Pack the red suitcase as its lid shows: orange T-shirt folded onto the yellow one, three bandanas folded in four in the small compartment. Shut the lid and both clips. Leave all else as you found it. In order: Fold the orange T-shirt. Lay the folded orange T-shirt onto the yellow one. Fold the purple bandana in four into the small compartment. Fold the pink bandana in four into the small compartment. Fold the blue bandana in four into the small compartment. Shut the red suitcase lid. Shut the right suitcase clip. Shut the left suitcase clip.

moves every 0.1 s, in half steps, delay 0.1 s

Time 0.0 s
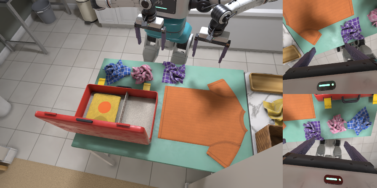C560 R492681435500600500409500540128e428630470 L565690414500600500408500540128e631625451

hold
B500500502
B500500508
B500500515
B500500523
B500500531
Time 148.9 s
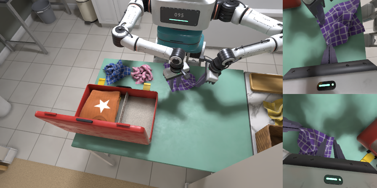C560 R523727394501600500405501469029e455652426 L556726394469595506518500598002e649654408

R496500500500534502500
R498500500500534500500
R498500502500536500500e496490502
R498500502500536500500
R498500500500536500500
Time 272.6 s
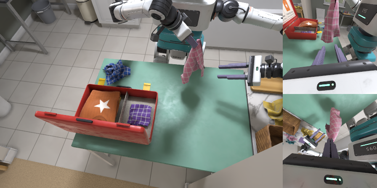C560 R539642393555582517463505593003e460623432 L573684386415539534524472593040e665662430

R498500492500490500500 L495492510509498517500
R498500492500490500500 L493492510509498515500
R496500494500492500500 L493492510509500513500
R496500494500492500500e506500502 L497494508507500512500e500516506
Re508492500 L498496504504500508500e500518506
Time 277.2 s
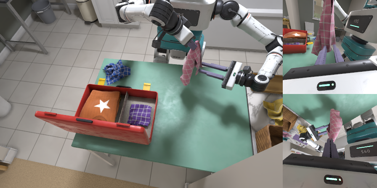C560 R538642390553582524453505588003e467622430 L553685396417516553546466582028e654681420

L500500500500500500485
hold
hold
hold
hold
hold
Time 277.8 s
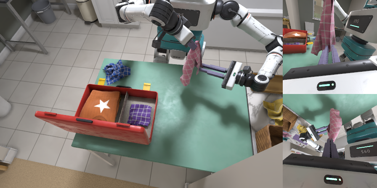C560 R538642390553582524453505588003e467622430 L553685396417516553546466582013e654681420

L500500500500500500487
hold
hold
hold
hold
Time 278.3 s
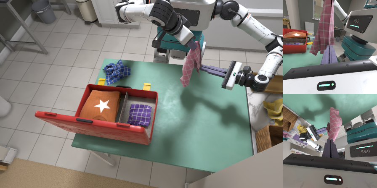C560 R538642390553582524453505588003e467622430 L553685396417516553546466582002e654682420

hold
hold
hold
hold
hold
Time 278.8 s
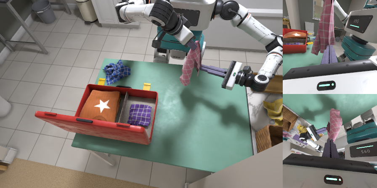C560 R538642390553582524453505588003e467622430 L553685396417516553546466582002e654681420

hold
hold
hold
hold
hold
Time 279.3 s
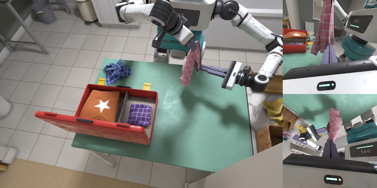C560 R538642390553582524453505588003e467622430 L553685396417516553546466582002e654681420

hold
hold
hold
hold
hold
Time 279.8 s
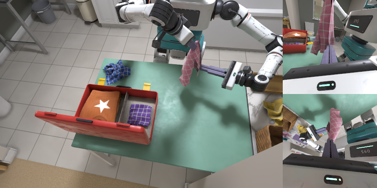C560 R538642390553582524453505588003e467622430 L553685396417516553546466582002e654681420

hold
hold
hold
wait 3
L502498500
R496502498498502502500 L506492496494500496500
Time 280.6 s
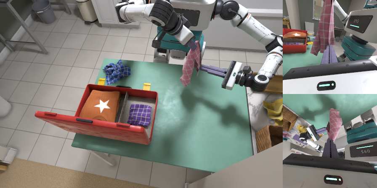C560 R538642390553582524453505588003e467622430 L553685396417516553546466582002e654681420

R492502497496506504500 L511488491490498493500
R488502495496508506500 L515484489485498491500
R488504495494508506500 L517482489485500489500
R486506495495510508500 L517480487483500489500
R484508495495510508500 L517480485481498487500
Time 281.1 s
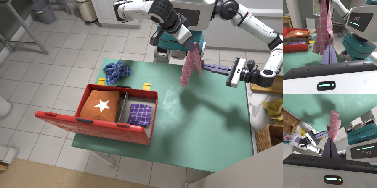C560 R535643389550584519457506590003e464621431 L557682394418527551543471585002e655678420

R484508493495512508500 L517480485481498487500
R482508493495512508500 L517480483481500485500
R482510493495512508500 L517480481479500485500
R481512491493512508500 L517480481477498485500
R479514491493512508500 L515480481477498485500
